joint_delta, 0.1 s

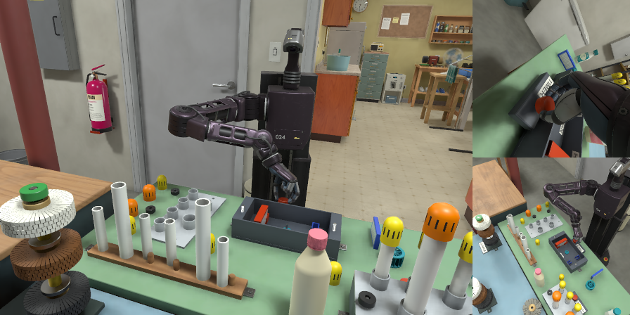R joints 91 45 -105 138 50 -51 24, 375 -22 954, 27 -8 -96, 21 98 -2, 27, tips 12 18 105, 20 57 105, 5 58 105, -8 36 47, -18 35 43. Torso joints 673. Base. Camera 1281 -122 1451, -93 -6 -37, -8 100 3

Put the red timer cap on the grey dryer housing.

R492497496499488496502485t501517496i499492498m500492497r500500500l500500500 B500500500
